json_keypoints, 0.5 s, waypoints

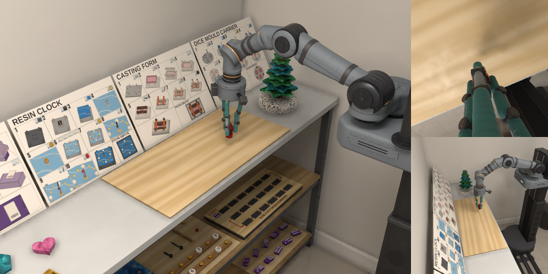R 567 149 91, 1 0 -100, 28 -96 0, 28. Base. Camera -409 1508 1075, 53 -67 -52, -78 -63 1
{"arm": {"points": [565.6, 148.6, 210.8, 559.8, 171.9, 90.8, 573.5, 125.8, 90.9]}, "base": [0.0, 0.0, 0.000]}

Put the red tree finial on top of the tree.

{"arm": {"points": [587.8, -22.7, 317.0, 573.8, -8.1, 197.0, 602.8, -35.9, 196.9]}, "base": [0.0, -0.1, 0.000]}
